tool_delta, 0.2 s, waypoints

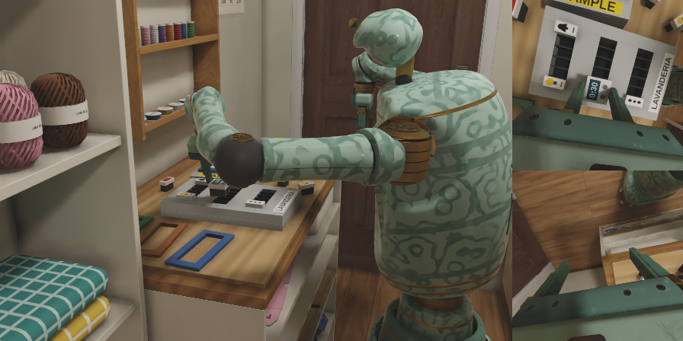R 354 414 1723, 1 100 0, -30 0 -96, 110. L -91 422 1233, 10 93 36, 96 0 -28, 43. Base. Camera 532, 0 31 95, 100 0 0

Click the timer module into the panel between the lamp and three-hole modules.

R500500500500499501500 L499503501498499503490 B500500500
